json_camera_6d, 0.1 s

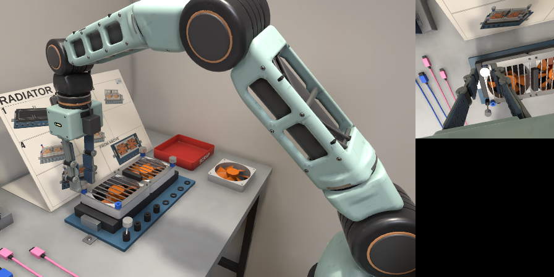R -292 93 695, -9 90 42, 40 -35 85, 30. Base. Camera 505, 9 -90 -42
{"arm": {"position": [-0.292, 0.093, 0.695], "rotation": [-0.913, -0.247, 0.326, 0.398, -0.351, 0.848], "gripper": 0.030}, "base": [0.000, 0.000, 0.000]}

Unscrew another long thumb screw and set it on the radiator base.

{"arm": {"position": [-0.292, 0.093, 0.696], "rotation": [-0.907, -0.252, 0.338, 0.411, -0.348, 0.842], "gripper": 0.030}, "base": [0.000, 0.000, 0.000]}
